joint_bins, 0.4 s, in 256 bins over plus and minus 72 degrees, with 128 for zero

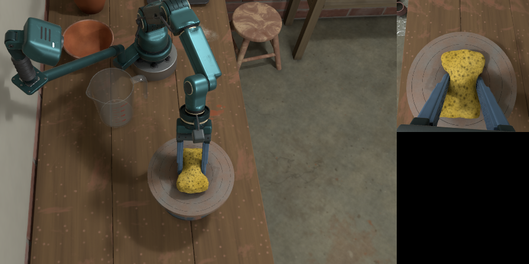R joints 25 36 73 -16 46 -144, 367 -267 140, 30 -37 -88, -79 -62 -1, 46. Camera 614 -647 1141, -26 41 -87, 78 63 6

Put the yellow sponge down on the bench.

123 113 146 124 127 137 137
